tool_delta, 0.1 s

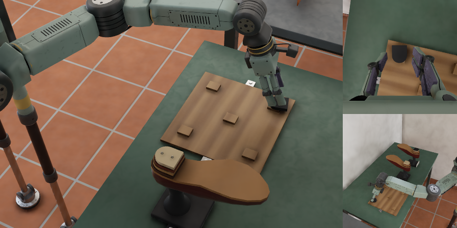R 240 1022 989, 35 93 -9, -25 0 -97, 58. Camera 1091, -3 74 67, 100 4 0

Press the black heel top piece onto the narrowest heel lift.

R494499513
